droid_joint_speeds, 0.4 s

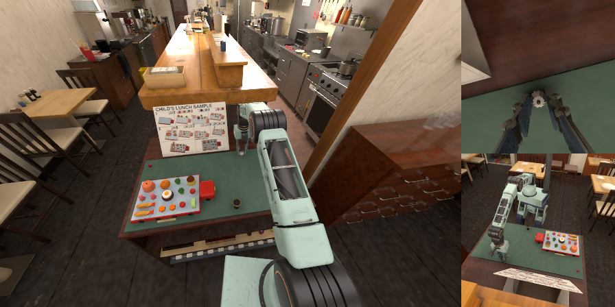R joints -12 67 -2 51 2 62 -3, 687 131 36, 0 0 -100, 24 -97 0, 26. Torso joints 368. Base. Camera 1 142 707, 70 6 -71, 8 -100 0

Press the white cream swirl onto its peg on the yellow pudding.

[0.00, -0.02, 0.00, 0.02, 0.00, 0.01, 0.00, 1.00, 0.000, 0.000, 0.000, 0.000]
